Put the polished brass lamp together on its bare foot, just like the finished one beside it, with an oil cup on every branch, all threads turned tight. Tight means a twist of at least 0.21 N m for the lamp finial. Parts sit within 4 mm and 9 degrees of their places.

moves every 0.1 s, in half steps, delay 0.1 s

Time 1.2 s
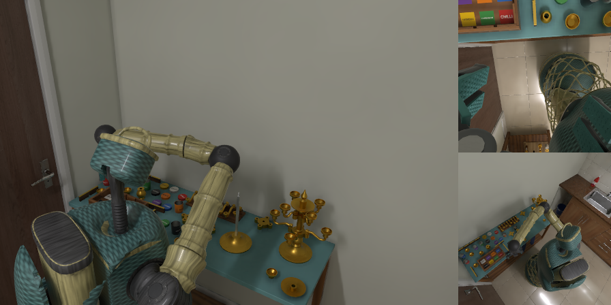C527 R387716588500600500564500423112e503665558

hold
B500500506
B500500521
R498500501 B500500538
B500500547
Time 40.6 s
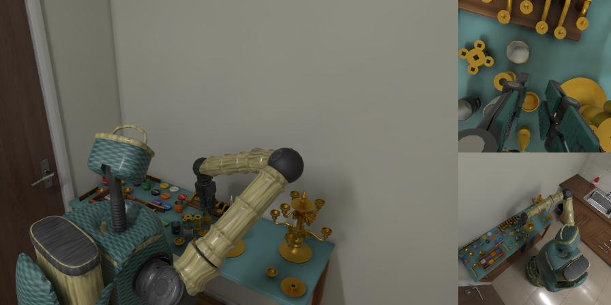C527 R488752608511598517585500447023e552645516

R550528606496496501500e504558557
R544526593496496501500e501554554
R535524577498496501500e498544544
R526516555501498502500
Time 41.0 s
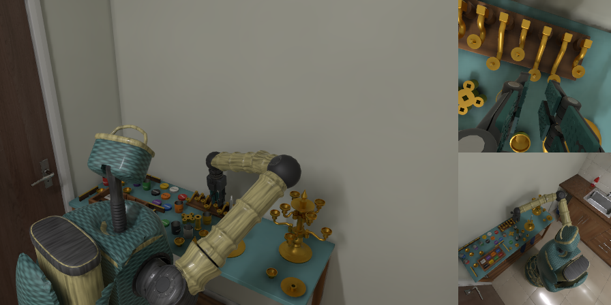C527 R500759632508599512586500450023e553658528

R516510533
R506504515
hold
hold
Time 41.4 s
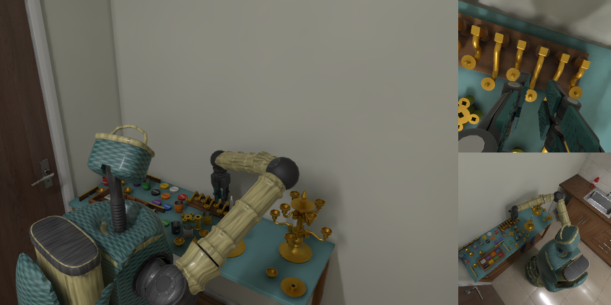C527 R503760638507599512587500450023e553662533

R500500500500500500500
hold
hold
R505504509
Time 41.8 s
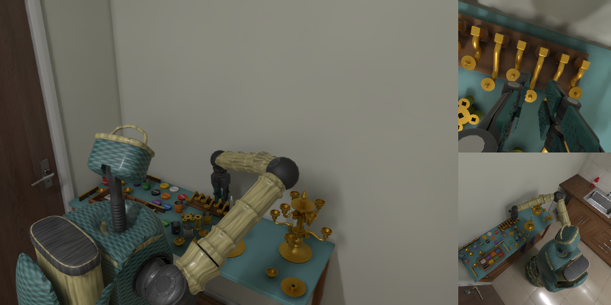C527 R503761639507599513587500450023e553662533

R512510521
R521522538e499528523
R526532547500498500500e498538530
R519546538e498538530
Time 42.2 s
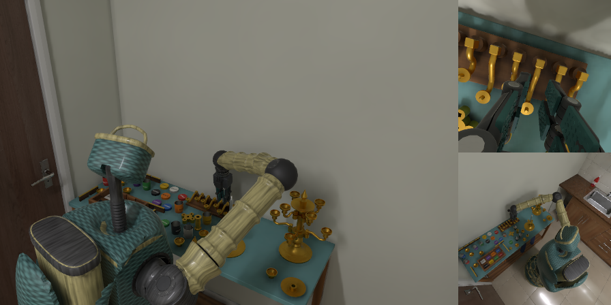C527 R507764644507599512587500450023e553665536

R511554522e499532523
R502550508e501526516
R501538502e501518510
R499524498e500510506
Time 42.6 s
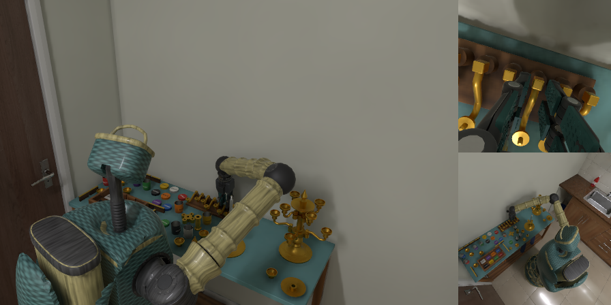C527 R509774649507599512587500451023e553672541

R499512498e501504502
Re500500500
R500500500500500500477
hold
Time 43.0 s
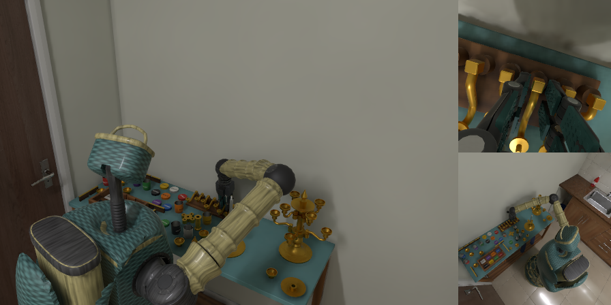C527 R509777648507599512587500451023e553674542

hold
hold
hold
R498496501
R498490501
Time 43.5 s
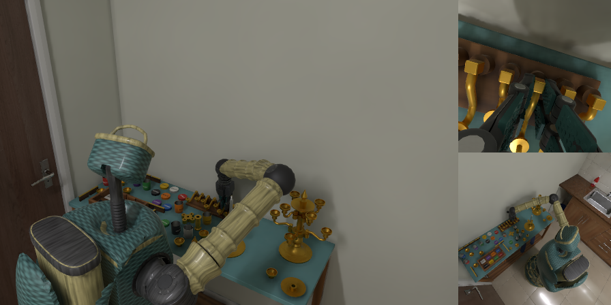C527 R509777648507599512587500451013e553674542

R498482499
R499476498
R499472498e502490491
R499464498e502488491
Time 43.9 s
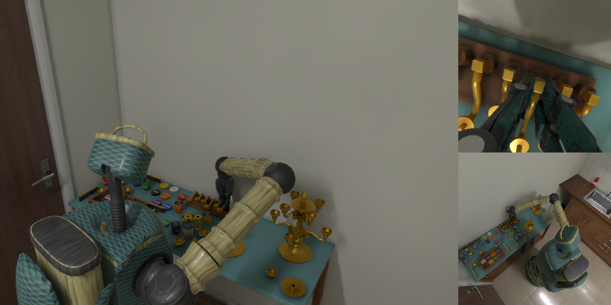C527 R509773648507599512587500451013e552672541

R498444492e499474484
R493426483e499462475
R480428460498498501500e504456463
R470444434e509454454
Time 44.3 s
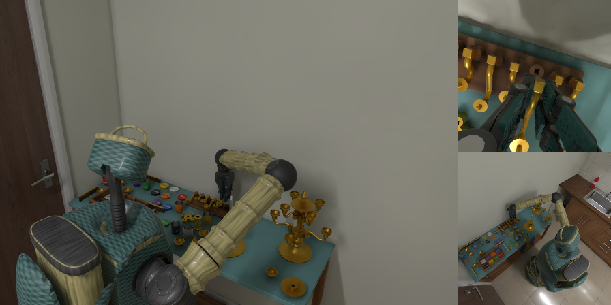C527 R507760646507599513587500451013e553667537

R462458411498496501500e515456446
R456464398497494503500e516458441
R457466390495494504500e517458437
R463468388e520462432
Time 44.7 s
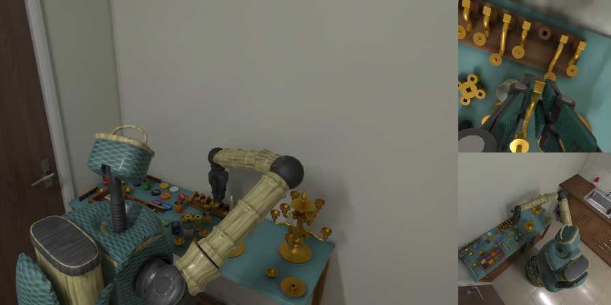C527 R499752626505599512589501454013e555657525

R473468385494496502500e524468426
R485466384495494504500e528472417
R499466384495494504500e533478407
R512468386495496504500e536486402
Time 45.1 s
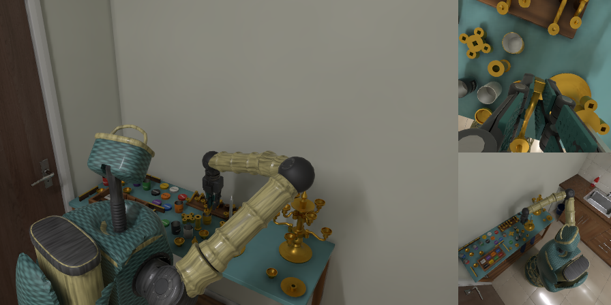C527 R494745602504599510590501457013e560649509

R521474400494496502500e534496409
R524478420494496502500e529502421
R520486446e521504444
R514492469
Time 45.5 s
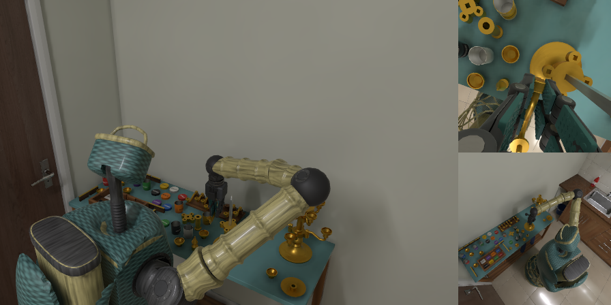C527 R498739582502600508592502460013e567647489

R506496486
hold
R500500500
hold
R502500499
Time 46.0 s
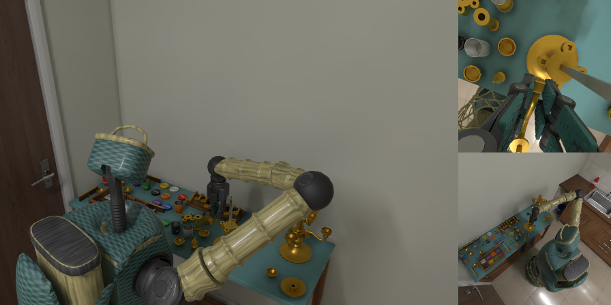C527 R499739579502600507591501460013e568647484

R508506493
R516512485
R529522473499498498500
R538530466498498499500e525524465
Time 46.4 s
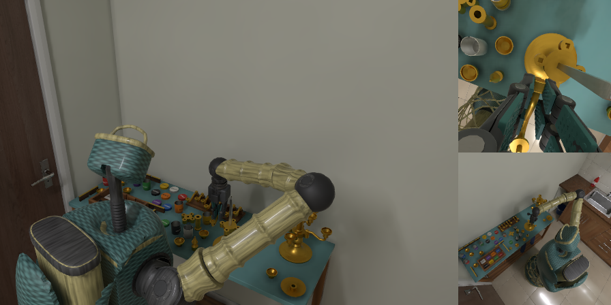C527 R501740578502600507592501460013e570648482

R529534473e524526476
R518534484e514518492
R507530494e507510502
R499526498499500498500e505508509
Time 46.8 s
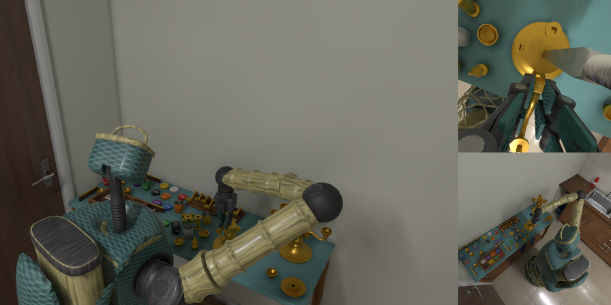C527 R507747572502600506592501461013e574653477

R500524500
R500522500
R498520501
R498514501
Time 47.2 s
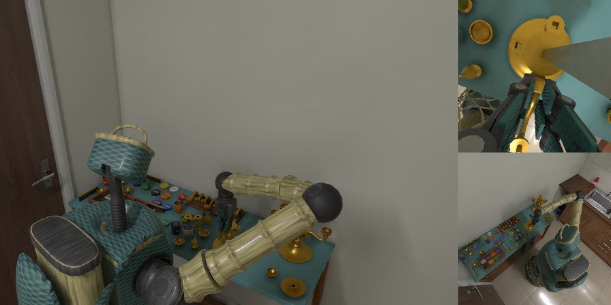C527 R508753572503600506592500461013e575654480

R500508500
hold
hold
R500502500500500500510
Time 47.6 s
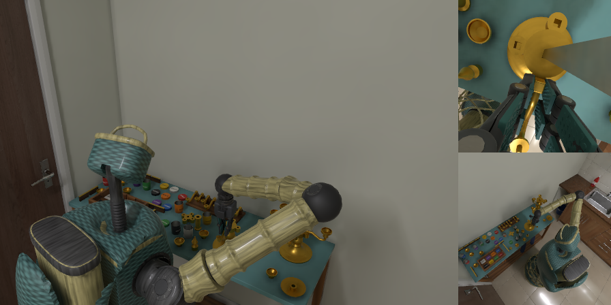C527 R508755572503600506592500461013e575654480

R500502500500500500509
hold
hold
R498492501
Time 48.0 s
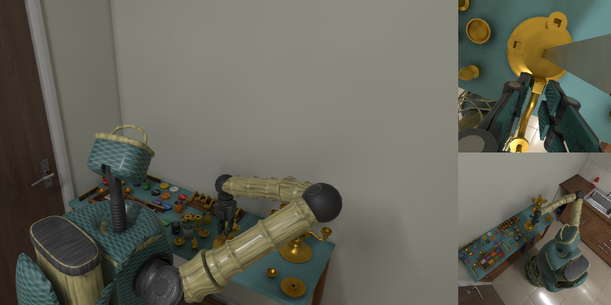C527 R508755572503600506592500461022e575655480

R498480499
R495462497500502500500e496490485
R491442496498506501500e491482482
R480444497498514501500e481472493
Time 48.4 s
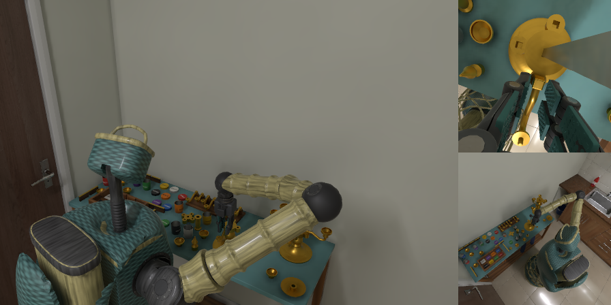C527 R507751572503600506592500460022e574653479

R465464500496526501500e472464512
R447488505493544504533e463462538
R437506514492560507500e454460557
R439520526492572507500e451464568
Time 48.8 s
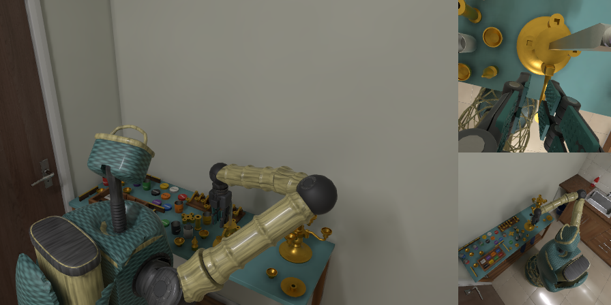C527 R500743572502600503582500443025e569646481

R444532537492578509500e453474574
R456544550493580512500e459484573
R469552559496580514500e464494569
R479556564500578513500e469502565
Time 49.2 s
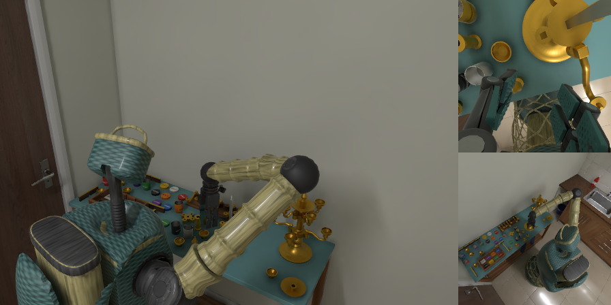C527 R489749579496600498538499408055e558640497

R486556567501574510500e472504560
R491552561501562510500e474506553
R496542549502550508500e478504540
R498530536504538505500
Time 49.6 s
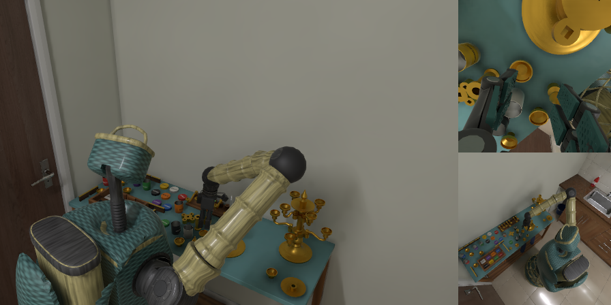C527 R485761593487599501486499401055e551640510

R498520521503524503500
R498510513503512503500
R500504506
hold
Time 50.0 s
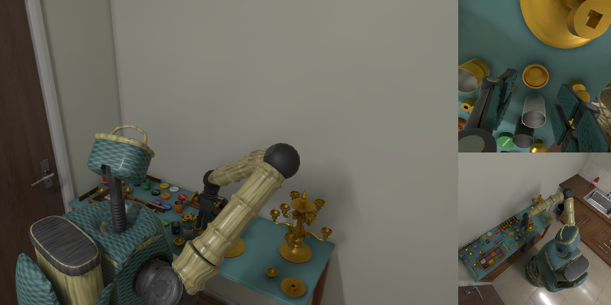C527 R485766599485599505467500406055e548640515

hold
hold
R500506500498500494500
R499516498497500488500
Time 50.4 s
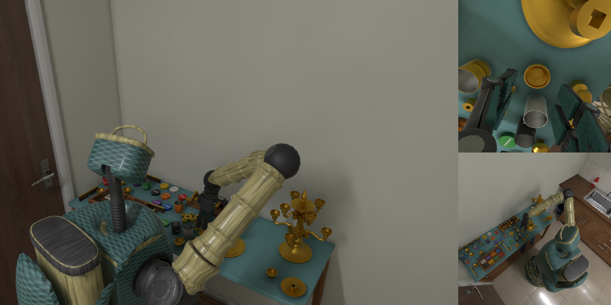C527 R485766599485599505466500406055e548640515

R496532499493500483500e450484542
R494546500492500479500e437488556
R496556501495500483500e444498558
R498558501497500490500
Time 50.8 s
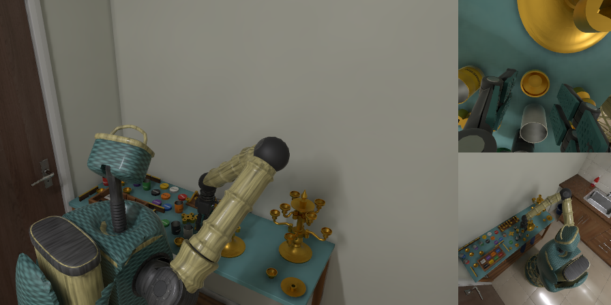C527 R484773599496600501466499406055e539638523

R499550498
R499540498
R498524499
R498510501
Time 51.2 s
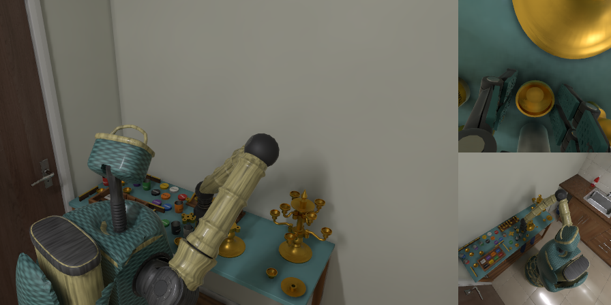C527 R484783599500600500466500406055e533640532

R500502500
R502502499500500500460
R500502500500500500460
R500500500500500500460
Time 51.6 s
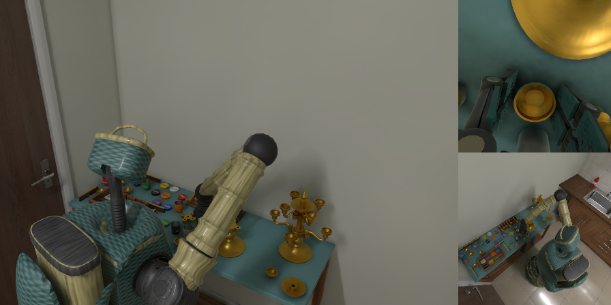C527 R484785599500600500466500406053e532640533

R499500498500500500490
R500498500500500500490
R500494500500500500490e505500496
R498488501e506498492
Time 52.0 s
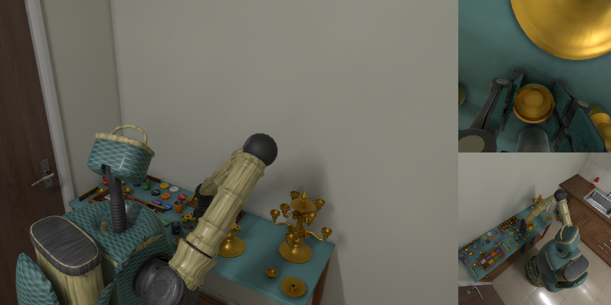C527 R484785599500600500466500406041e532640533

R500480500e505494488
R500470500e505488482
R500454500e507482473
R499438498e510476462
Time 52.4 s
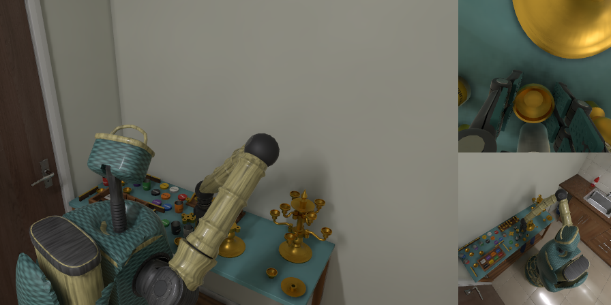C527 R484782599500600500466500406041e533639530

R503414495500498500500e515470446
R507400488500494500500e520466432
R519406472501488498500e528470419
R532424451501480498500
